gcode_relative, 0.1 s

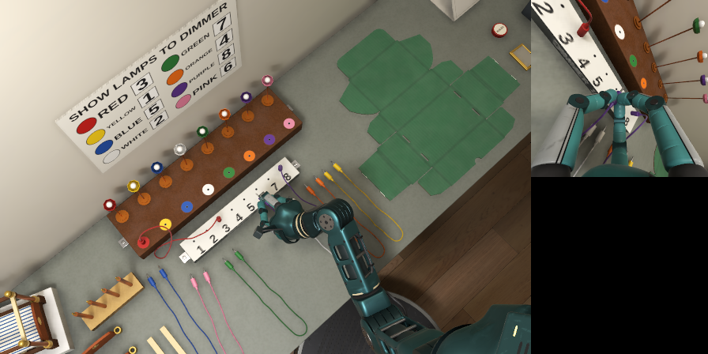R 506 -233 865, 73 -33 -61, -7 -91 41, 4, tips 0 -13 152, 4 2 148, -11 7 152. Base. Camera 352 89 2211, 13 -27 -96, -91 -41 0

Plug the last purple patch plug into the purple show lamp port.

G91 G1 X0.0 Y-0.5 Z-9.1 A0.3 B0.4 C0.0 S0.0
